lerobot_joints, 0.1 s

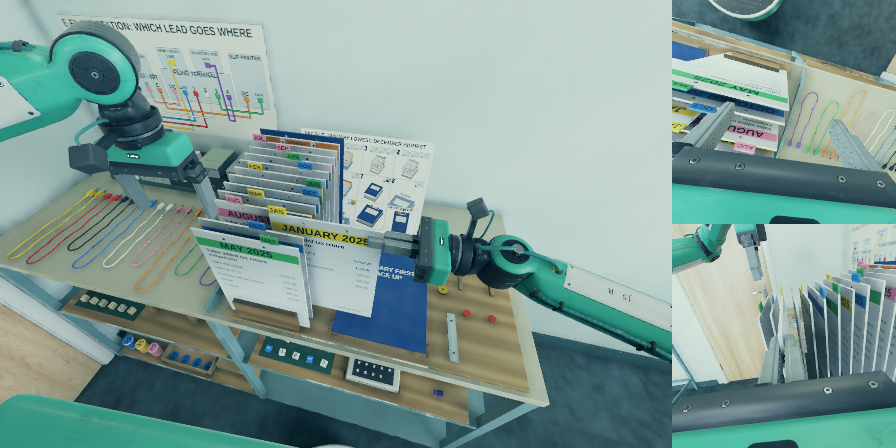R joints 57 51 -72 124 -36 16 -76, 470 -3 316, 9 100 -1, 100 -9 0, 4. L joints 115 69 -94 124 109 -101 57, 435 324 379, 0 0 -100, 0 100 0, 110. Torso joints 705. Base. Camera 136 13 679, 70 11 -70, 16 -99 0
{"right_j1.pos": 56.5, "right_j2.pos": 50.9, "right_j3.pos": -72.3, "right_j4.pos": 123.6, "right_j5.pos": -35.7, "right_j6.pos": 16.5, "right_j7.pos": -76.0, "right_grip.pos": 3, "left_j1.pos": 114.9, "left_j2.pos": 69.0, "left_j3.pos": -93.6, "left_j4.pos": 124.4, "left_j5.pos": 108.6, "left_j6.pos": -100.9, "left_j7.pos": 56.9, "left_grip.pos": 100, "t1.pos": 705.0, "forward.pos": 0.0, "left.pos": 0.0, "turn_left.pos": 0.0}

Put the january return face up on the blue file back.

{"right_j1.pos": 48.2, "right_j2.pos": 57.6, "right_j3.pos": -62.9, "right_j4.pos": 124.4, "right_j5.pos": -30.9, "right_j6.pos": 24.3, "right_j7.pos": -80.9, "right_grip.pos": 0, "left_j1.pos": 114.8, "left_j2.pos": 69.0, "left_j3.pos": -93.6, "left_j4.pos": 124.4, "left_j5.pos": 108.6, "left_j6.pos": -100.9, "left_j7.pos": 57.0, "left_grip.pos": 100, "t1.pos": 705.2, "forward.pos": 0.1, "left.pos": 0.0, "turn_left.pos": 0.0}
